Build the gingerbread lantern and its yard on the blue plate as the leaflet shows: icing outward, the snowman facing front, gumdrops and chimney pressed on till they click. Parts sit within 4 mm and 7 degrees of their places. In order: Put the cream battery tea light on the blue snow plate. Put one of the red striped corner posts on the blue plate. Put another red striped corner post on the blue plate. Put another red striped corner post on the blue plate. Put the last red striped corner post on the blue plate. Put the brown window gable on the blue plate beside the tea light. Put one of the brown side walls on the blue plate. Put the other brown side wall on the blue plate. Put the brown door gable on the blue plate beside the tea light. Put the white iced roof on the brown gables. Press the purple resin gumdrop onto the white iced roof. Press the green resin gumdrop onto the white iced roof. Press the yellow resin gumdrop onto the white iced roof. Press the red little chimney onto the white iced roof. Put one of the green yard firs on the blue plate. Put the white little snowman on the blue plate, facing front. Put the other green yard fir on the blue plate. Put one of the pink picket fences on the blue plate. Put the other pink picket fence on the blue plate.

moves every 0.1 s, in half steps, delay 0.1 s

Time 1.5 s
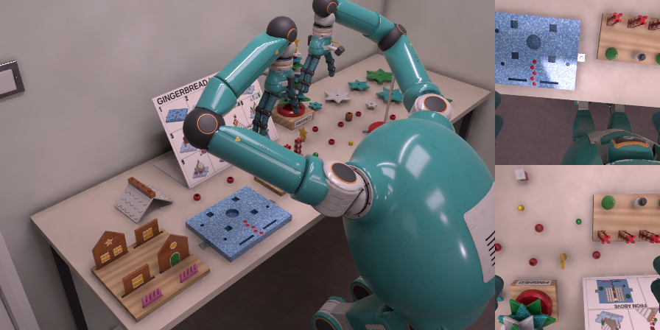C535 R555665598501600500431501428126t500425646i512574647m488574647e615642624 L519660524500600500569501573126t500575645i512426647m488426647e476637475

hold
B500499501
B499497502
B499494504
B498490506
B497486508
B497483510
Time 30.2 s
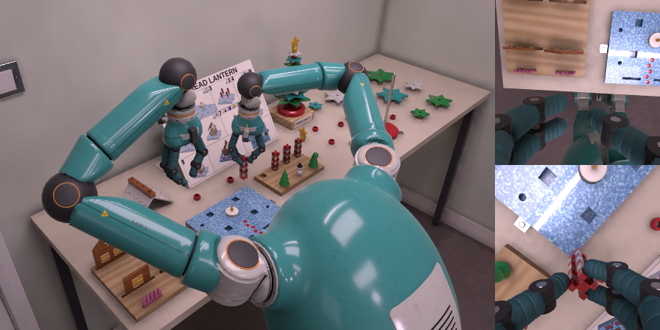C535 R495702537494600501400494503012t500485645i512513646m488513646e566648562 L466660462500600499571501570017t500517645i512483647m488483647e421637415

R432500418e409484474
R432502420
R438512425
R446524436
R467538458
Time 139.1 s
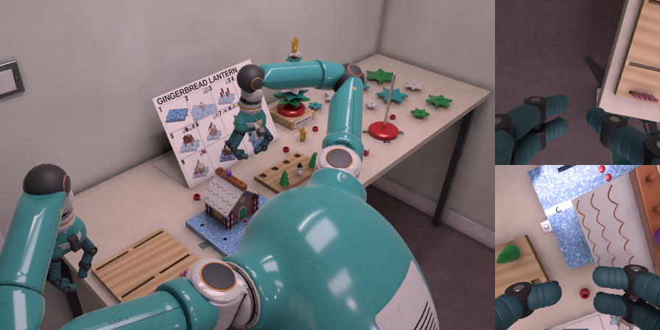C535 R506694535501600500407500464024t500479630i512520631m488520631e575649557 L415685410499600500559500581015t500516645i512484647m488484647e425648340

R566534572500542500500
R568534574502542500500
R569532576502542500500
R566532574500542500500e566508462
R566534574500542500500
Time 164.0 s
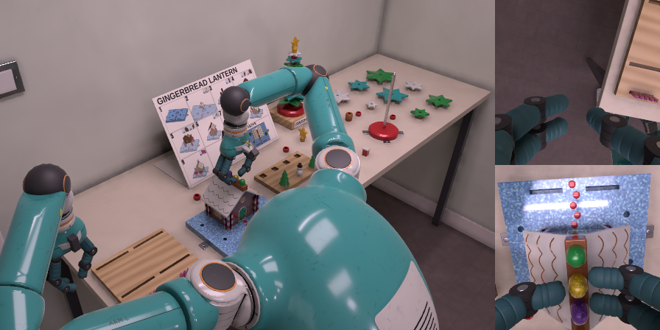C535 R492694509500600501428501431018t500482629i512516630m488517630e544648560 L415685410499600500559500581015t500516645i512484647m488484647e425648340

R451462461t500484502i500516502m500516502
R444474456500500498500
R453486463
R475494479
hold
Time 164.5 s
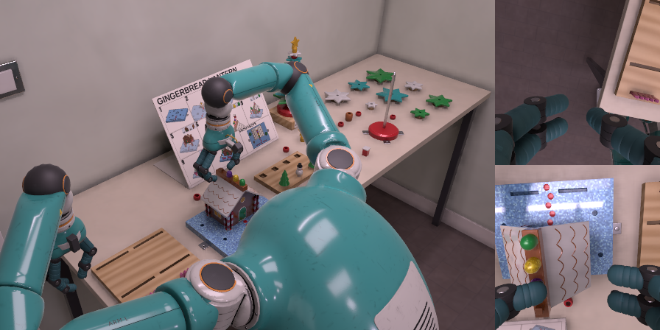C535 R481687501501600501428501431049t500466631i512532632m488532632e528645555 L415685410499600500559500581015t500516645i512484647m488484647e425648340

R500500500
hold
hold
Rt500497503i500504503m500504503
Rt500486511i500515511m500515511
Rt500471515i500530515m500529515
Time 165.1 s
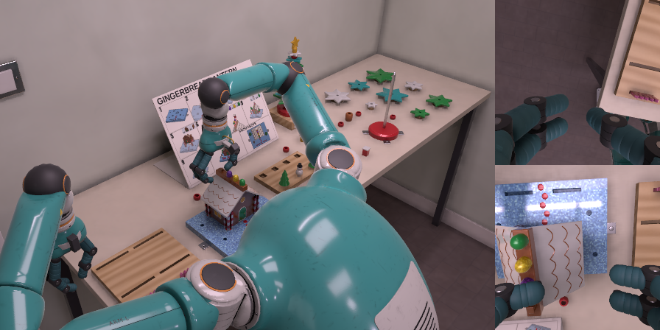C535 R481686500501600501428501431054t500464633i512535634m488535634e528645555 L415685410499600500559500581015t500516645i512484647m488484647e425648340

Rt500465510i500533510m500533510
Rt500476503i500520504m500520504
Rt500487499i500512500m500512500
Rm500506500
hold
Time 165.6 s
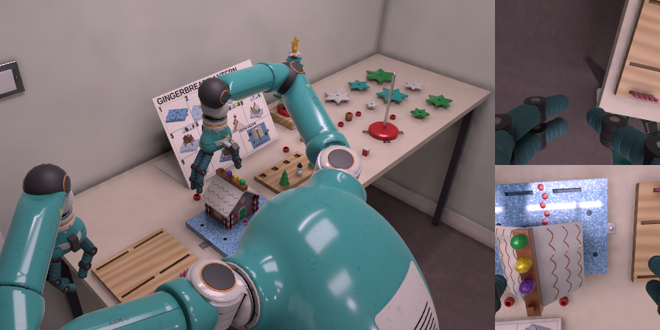C535 R481686500501600500428501431126t500425646i512574647m488574647e528645555 L415685410499600500559500581015t500516645i512484647m488484647e425648340

R500498500t500503500i500498500m500497500
R505482505t500512500i500489500m500488500
R512462510500498500500t500512500i500489500e520480500
R532466526500496502500t500510499i500490499m500490499
R556486546500494500500t500507499i500490499m500490499
R571506557500494500500t500506500i500489500m500489500
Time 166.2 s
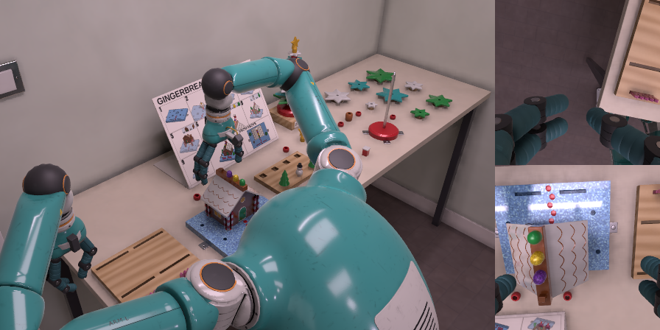C535 R485681504500600501429500429104t500439646i512560647m488560647e537643557 L415685410499600500559500581015t500516645i512484647m488484647e425648340

R574516560500492500500t500505500i500488500m500488500
R574522560500492500500t500506500i500488500m500488500
R574524560500492500500t500507500i500488500m500488500
R573524558500492500500t500508500i500488500m500488500
R576524560500492500500t500509500i500488500m500488500
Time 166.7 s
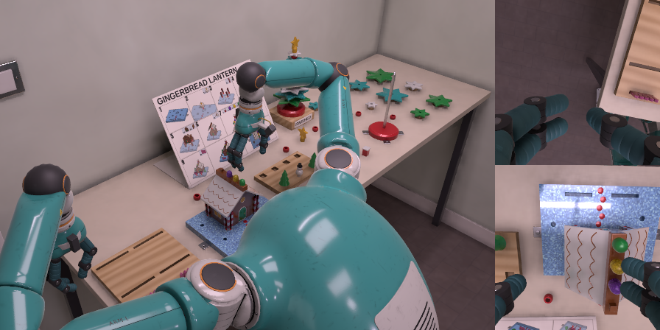C535 R505686520499600500435499424077t500448646i512542647m488542647e569648559 L415685410499600500559500581015t500516645i512484647m488484647e425648340

R574524560500492500500t500509500i500488500m500488500
R574522560500492500500t500509500i500488500m500488500
R576522560500492498500t500509500i500494500m500494500e608500441
R574522560502492500500t500512500i500495500m500495500
R572524561502492500500t500512500i500496500m500496500
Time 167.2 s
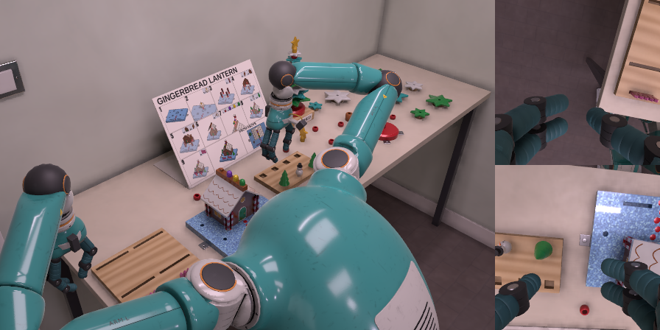C535 R526692536499600498440498420049t500462646i512527647m488527647e601649544 L415685410499600500559500581015t500516645i512484647m488484647e425648339

R574524560500492500500t500512500
R576522560500492500500t500502499i500496499m500496499
R574522560502492500500t500502500i500499500m500499500
R574524560502492500500t500502500i500499500m500499500e539510451
R574524560500492500500t500507499i500497499m500497499
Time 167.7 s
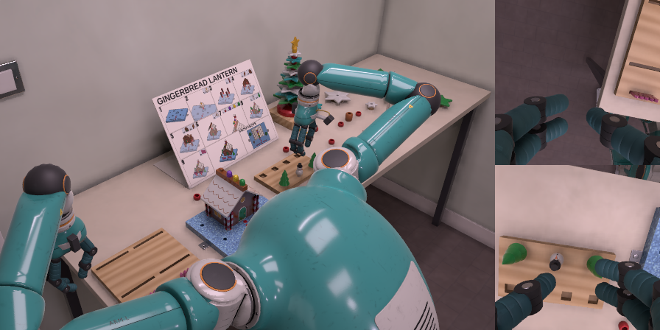C535 R546698552499600498446498416034t500472645i512523646m488523646e617650528 L415685410499600500559500581015t500516645i512484647m488484647e425648340

R574522560500492500500t500501500i500501500m500501500
R574522560502492500500t500501500i500501500
R574522560502492498500m500502501e516508478
R574522560500492498500e511508485
R574524560500492500500e508508490
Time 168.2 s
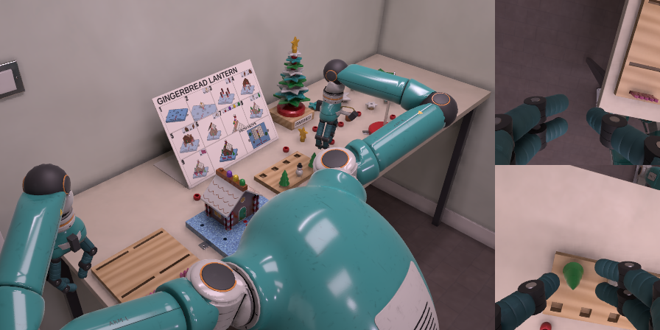C535 R566705568499600497453497412031t500476645i512523646m488524647e622652520 L415685410499600500559500581015t500516645i512484647m488484647e425648340

R576524560502492500500e503504495
R574522560502492500500e500506502
R574524560500492500500e498508509
R574524560500492500500e495506513
R574524560502492500500e491506518
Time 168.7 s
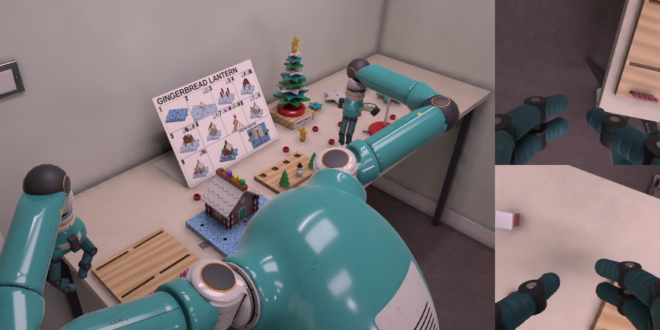C535 R586711584498600496459496409031t500476645i512523646m488524647e622653521 L415685410499600500559500581015t500516645i512484647m488484647e425648340

R569526557502492498500e488508523
R564528554500492498500
R545534538
R522540520502498500500
R507530507
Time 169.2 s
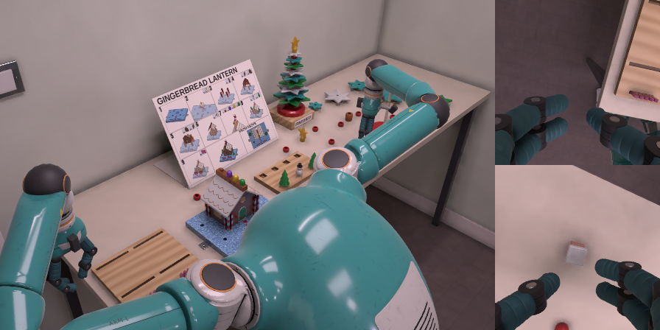C535 R602720597498600495465495407031t500476645i512523646m488524647e619656527 L415685410499600500559500581015t500516645i512484647m488484647e425648340

hold
hold
hold
R499504496500512500500
R500506492500526500500
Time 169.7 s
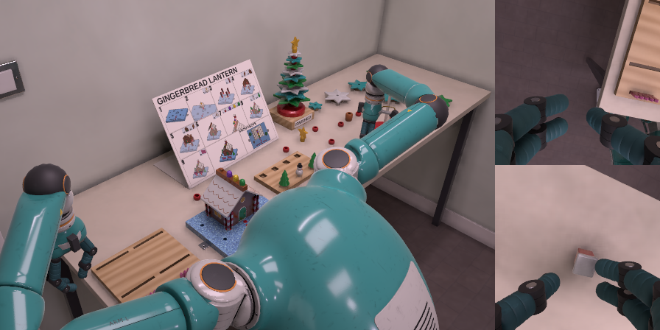C535 R602722597498600496465496406031t500476645i512523646m488524647e619656527 L415685410499600500559500581015t500516645i512484647m488484647e425648340

R502508491500532500500
R500508492500532500500
R500516492500528500500
R500524492500524500500
R501532496500514500500e504512499
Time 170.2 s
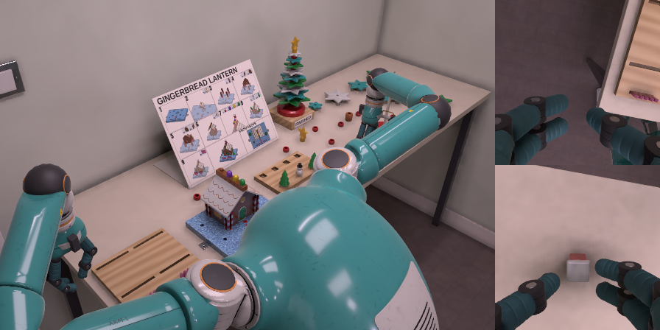C535 R603726595498600497440496420031t500476645i512523646m488524647e620655525 L415685410499600500559500581015t500516645i512484647m488484647e425648340

R500532500
R500520502
hold
hold
Rt500504500i500497500m500495500
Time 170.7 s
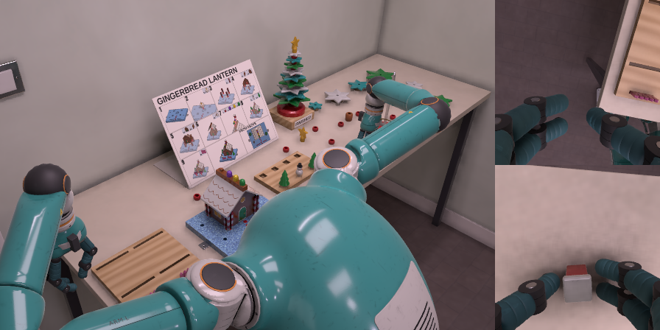C535 R603731595498600497437496422031t500476645i512523646m488524647e621657526 L415685410499600500559500581015t500516645i512484647m488484647e425648340

Ri500496500
Rt500504500m500494499
Rt500504500i500496500m500494499
Rt500504500i500496500m500495500
Rt500504500i500496500m500496500
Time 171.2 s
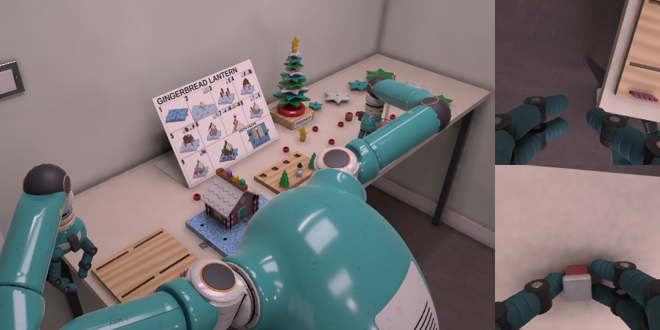C535 R603731595498600497437496422018t500482645i512518646m488516646e621657526 L415685410499600500559500581015t500516645i512484647m488484647e425648340

Rt500504500i500496500m500496500
Rt500499500i500496500m500501500
Rt500501500i500501500m500499500
Rt500505498i500498499m500496499
Rt500510497i500495498m500493498
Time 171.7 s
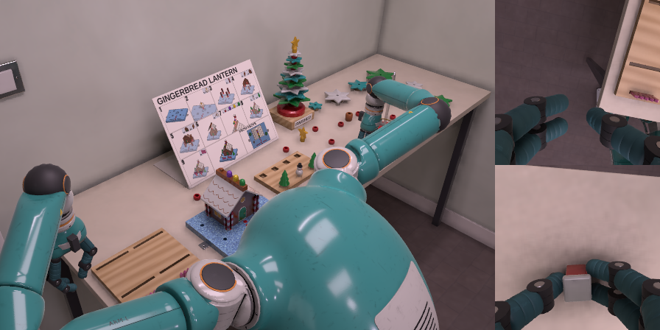C535 R603731595498600497437496422015t500483646i512516646m488515647e621657526 L415685410499600500559500581015t500516645i512484647m488484647e425648340

Rt500510496i500493497m500493497
Rm500492497
R500496498i500493498
R498476498t500509496
R493450497m500492497
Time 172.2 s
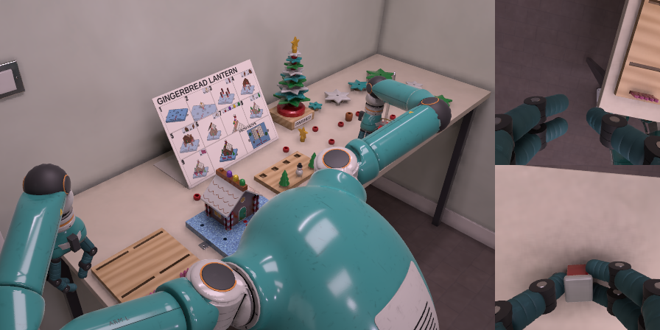C535 R603729595498600497437496422013t500485645i512515646m488514646e621656525 L415685410499600500559500581015t500516645i512484647m488484647e425648340

R479430486
R460422474500502500500t500510496i500492497m500491497
R439436462
R425454452498502500500e505492487
R416468448498502500500e504496491
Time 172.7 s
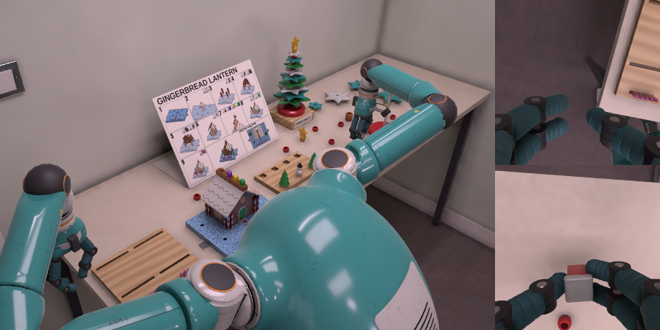C535 R590712587498600497436497423013t500485645i512515646m488514646e622652521 L415685410499600500559500581015t500516645i512484647m488484647e425648340

R413474446498504500500e501496496
R413478444
R411478445498502502500
R411478445498502502500
R413480446498504500500
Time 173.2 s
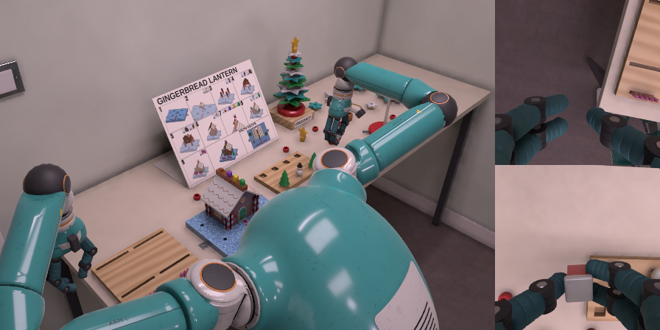C535 R567705573498600497434497425013t500485645i512515646m488514646e621650522 L415685410499600500559500581015t500516645i512484647m488484647e425648340

R413480444e480500533
R413478444498502502500
R411476447498502502500
R413478446498504500500
R413480444
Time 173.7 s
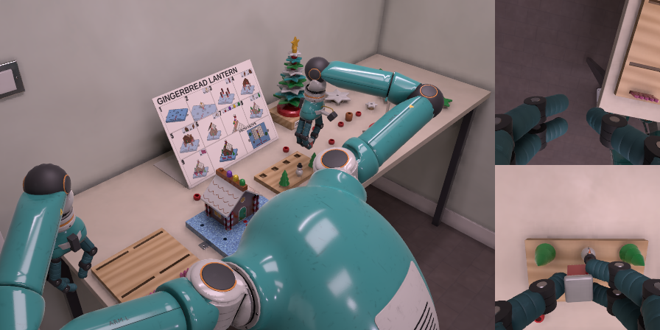C535 R543699558498600497432496427013t500485645i512515646m488514646e613649533 L415685410499600500559500581015t500516645i512484647m488484647e425648340

R413478444
R413478446500502502500
R413478446498504502500
R413478446498504500500
R413478446
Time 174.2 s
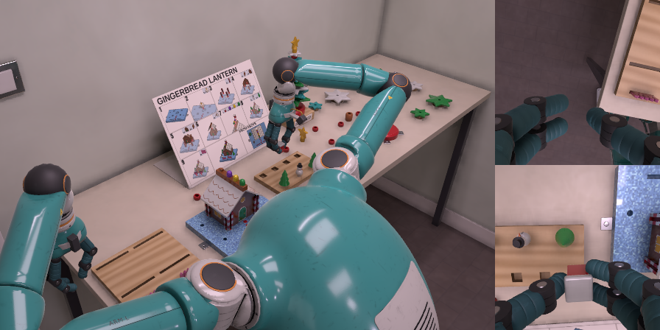C535 R519693544498600497430496428013t500485645i512515646m488514646e594649549 L415685410499600500559500581015t500516645i512484647m488484647e425648340

R413478444498502500500
R413478444498504502500e390502543
R411476445e380494531
R411476447500502500500e380490521
R413480446500504500500
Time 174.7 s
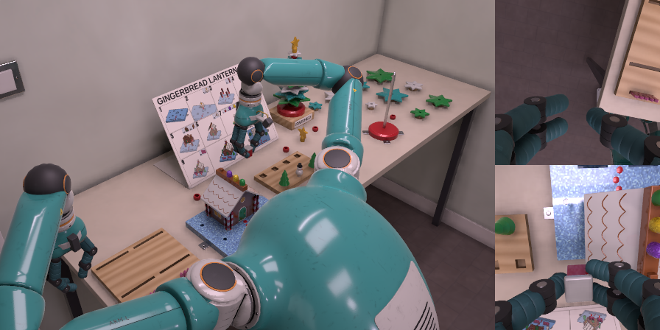C535 R496687529498600497429497430013t500485645i512515646m488514646e562649560 L415685410499600500559500581015t500516645i512484647m488484647e425648340

R420484449
R443504463
R469522480
R488520492
hold
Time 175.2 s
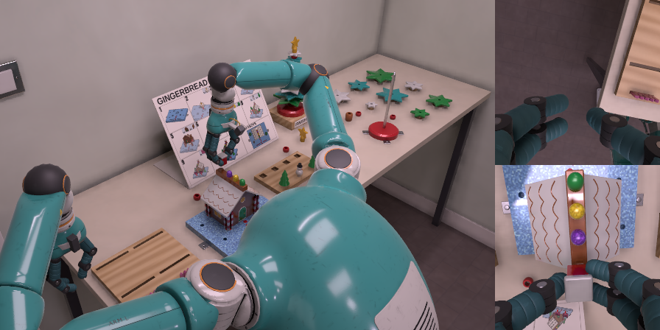C535 R483688521498600498428497431013t500485645i512515646m488514646e545649560 L415685410499600500559500580015t500516645i512484647m488484647e425648340

R500502500
hold
hold
R500504500500498502500
R498508500501496504500
R498510500500496502500
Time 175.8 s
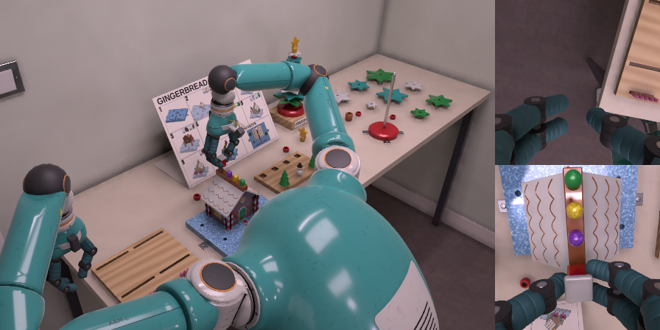C535 R482689521496600498429496430013t500485645i512515646m488514646e546649560 L415685410499600500559500581015t500516645i512484647m488484647e425648340

R500510498
R500510498
R500510500
R500510502
R500510502
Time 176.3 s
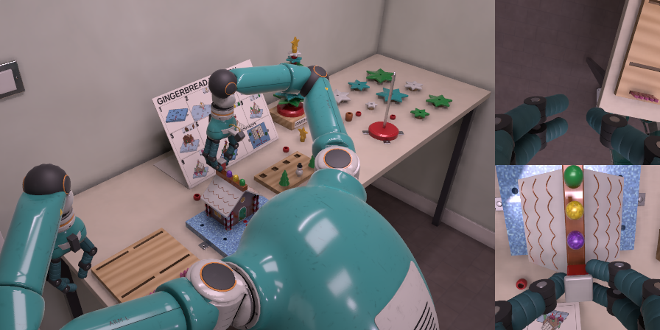C535 R482692521496600498429496429013t500485645i512515646m488514646e546651561 L415685410499600500559500581015t500516645i512484647m488484647e425648340

R500510500
R500508500
R500506500
hold
hold
R500500500
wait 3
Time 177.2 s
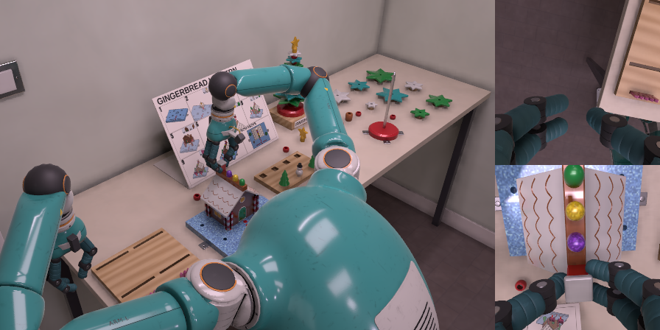C535 R482693521496600498429496429014t500484645i512516646m488515647e546651561 L415685410499600500559500581015t500516645i512484647m488484647e425648340

R500502500t500505498i500495498m500494498
R500504500t500501500i500499500m500499500
Rt500499500i500501500m500501500
Rt500498500i500503500m500503500
Rt500497500i500504500m500504500
Rt500496500i500504500m500504500
Ri500502500m500504500
Ri500501500
Rt500498500i500501500
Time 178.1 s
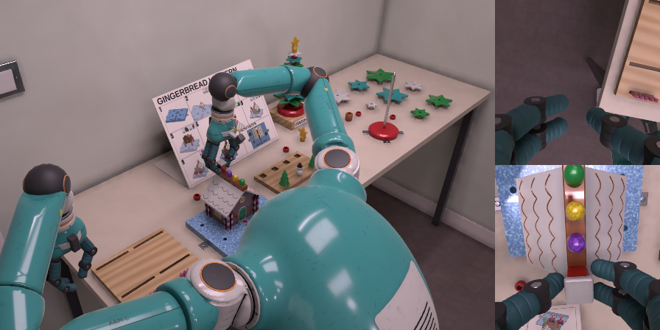C535 R482693521496600498429496429023t500480645i512520646m488520647e546651561 L415685410499600500559500581015t500516645i512484647m488484647e425648340

R500496500
R500488500
R500474500
R500460500t500498500i500502500m500502500
R500448500
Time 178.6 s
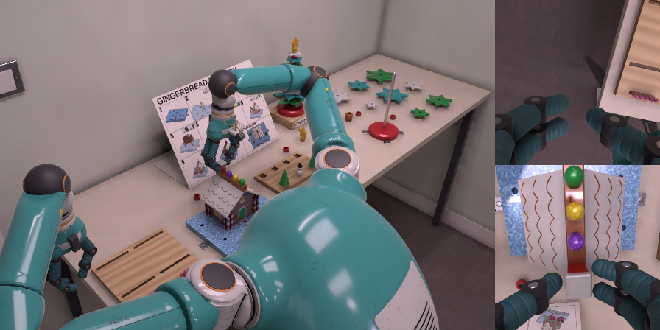C535 R482689521496600498429496429026t500478645i512521646m488521647e545649560 L415685410499600500559500581015t500516645i512484647m488484647e425648340

R500444500
R500450500
R500466500
R500484500
hold
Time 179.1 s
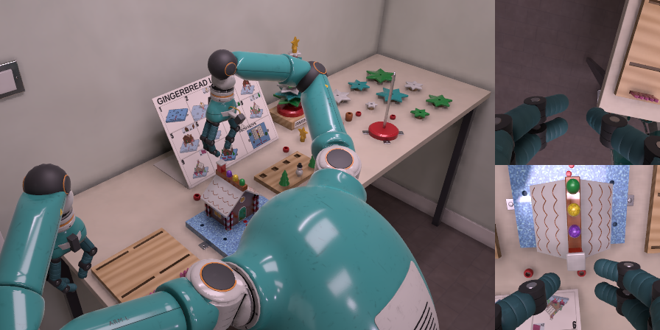C535 R482677521496600498429495429029t500476645i512522646m488523647e543646559 L415685410499600500559500581015t500516645i512484647m488484647e425648340

hold
hold
B493498500
B479494500
B464489500
B454486501
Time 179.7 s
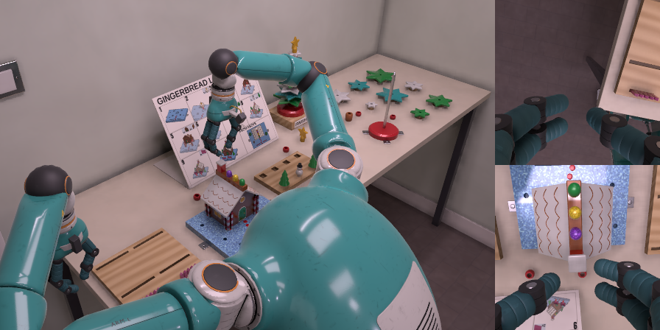C535 R486678519497600497429496429029t500476645i512522646m488523647e551646556 L419686409500600500559500581015t500516645i512484647m488484647e433648337

B452485501
B459487500
B473492500
hold
hold
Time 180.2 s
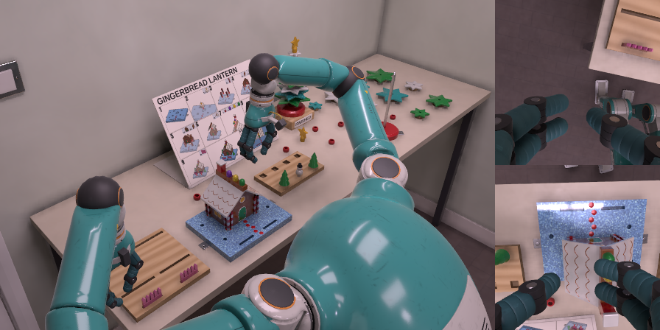C535 R508677511496600498430495429029t500476645i512522646m488523647e569646550 L441685401499600500559501581015t500516645i512484647m488484647e451648330

hold
hold
hold
hold
hold
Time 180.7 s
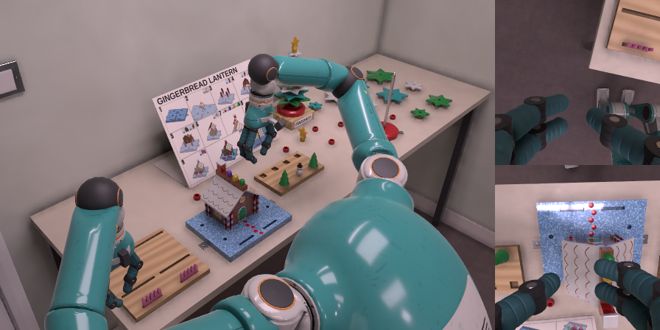C535 R507677512496600498430496429029t500476645i512522646m488523647e568646550 L440685401499600500559500581015t500516645i512484647m488484647e450648330

hold
hold
R502502502500502500500
R510514516500510500500
R521528534500522500500
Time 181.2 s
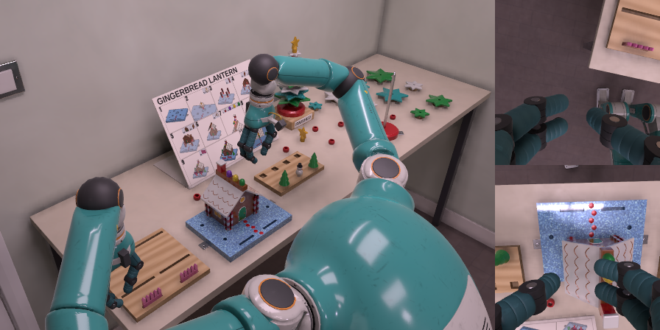C535 R507678512496600498429496430029t500476645i512522646m488523647e569646550 L440685401499600500559500581015t500516645i512484647m488484647e450648330

R533542552500534500500
R542552565500542500500
R546558572498546500500
R548560574498548500500
R548562574500548500500
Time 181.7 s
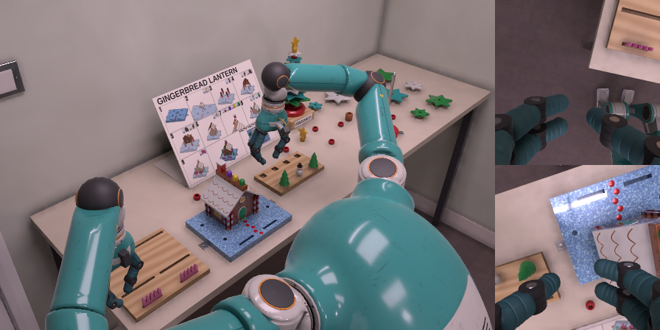C535 R517691528495600498409495459029t500476645i512522646m488523647e591652551 L440685401499600500559500581015t500516645i512484647m488484647e450648330

R548560572500546500500
R545558570500544500500
R542558565500542500500
R527554541500528500500
R512548520500514500500
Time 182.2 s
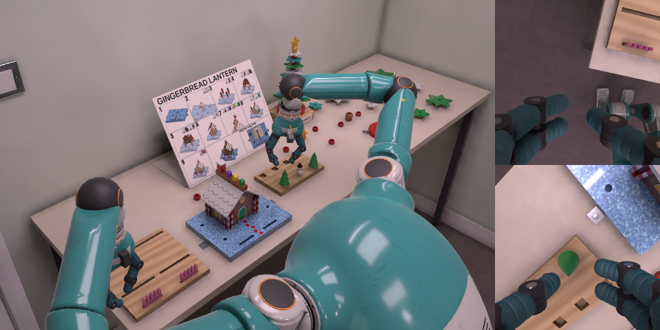C535 R529707546495600500400495499029t500476645i512522646m488523647e607653547 L440685401499600500559500581015t500516645i512484647m488484647e450648330

R504530507
hold
hold
hold
hold
hold
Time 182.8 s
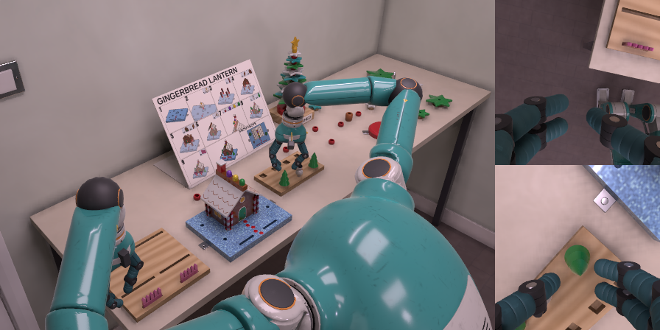C535 R530712547495600500400495502029t500476645i512522646m488523647e607653547 L440685401499600500559500581015t500516645i512484647m488484647e450648330

R498498498
hold
R498500500
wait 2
R500514502
R500528502500502500500
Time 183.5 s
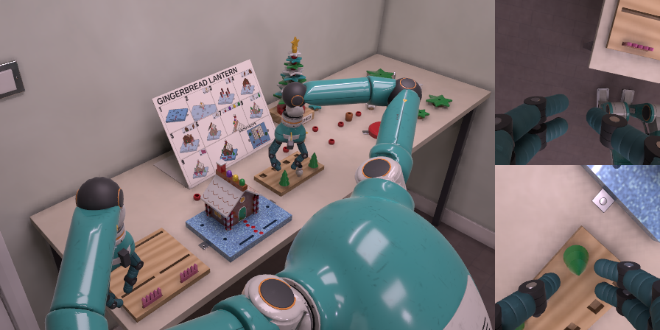C535 R530713547495600500400495502029t500476645i512522646m488523647e607653547 L440685401499600500559500581015t500516645i512484647m488484647e450648330

R500534502
R500534500
R500532500
R500528500
R500516500
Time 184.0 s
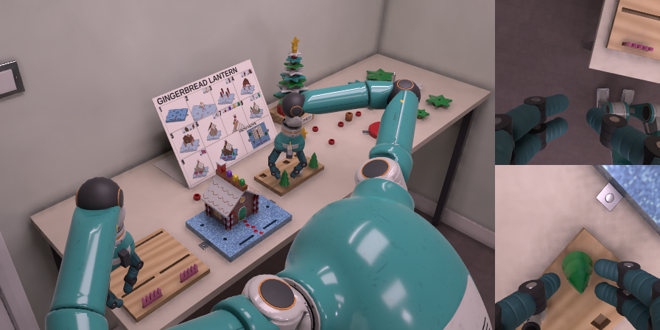C535 R530721548495600500400495503029t500476645i512522646m488523647e607655548 L440685401499600500559500581015t500516645i512484647m488484647e450648330

R500506500
hold
Rt500503500i500497500m500496500
Rt500504500i500496500m500495500
Rt500504500m500495500
Rt500504500i500496500m500495500
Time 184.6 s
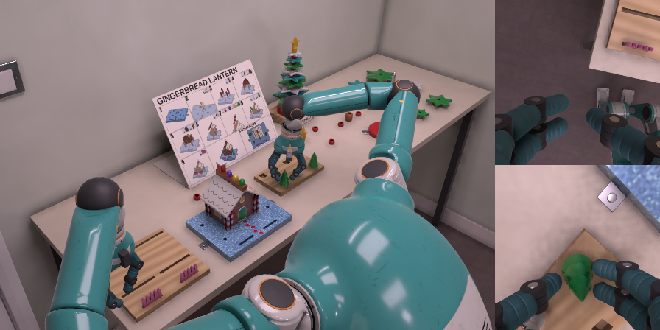C535 R530722548495600500400495502023t500479645i512520646m488519647e607655548 L440685401499600500559500581015t500516645i512484647m488484647e450648330

Rt500504500i500496500m500495500
Rt500504500i500496500m500495500
Rt500504500i500496500m500495500
Rt500499500i500496500m500500499
Ri500499500m500500499
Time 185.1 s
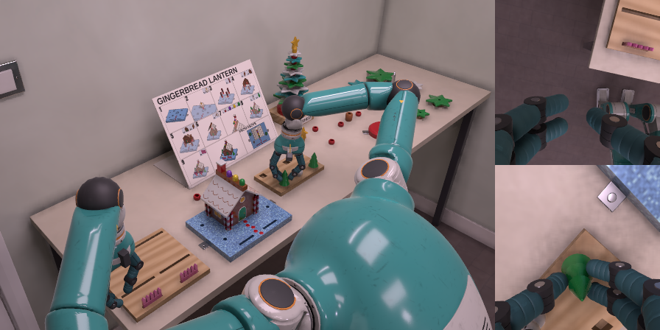C535 R530722548495600500400495502015t500483646i512515646m488514647e607655548 L440685401499600500559500581015t500516645i512484647m488484647e450648330

Rt500504498i500499499m500496498
Rt500509497i500497498m500493498
Rt500507498i500498499m500495499
Rt500506498i500497499m500495499
R500496500t500506498i500496499m500494498
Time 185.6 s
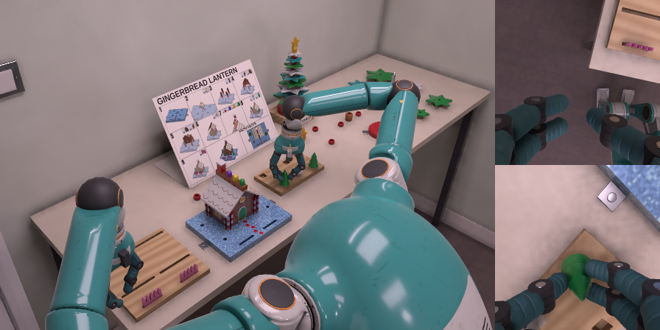C535 R530722548495600500400495503013t500484645i512515646m488513646e607655548 L440685401499600500559500581015t500516645i512484647m488484647e450648330

R500476500
R500450500
R498424498t500506498i500495499m500494498
R493406495
R481404486500504500500t500507498i500495498m500493498
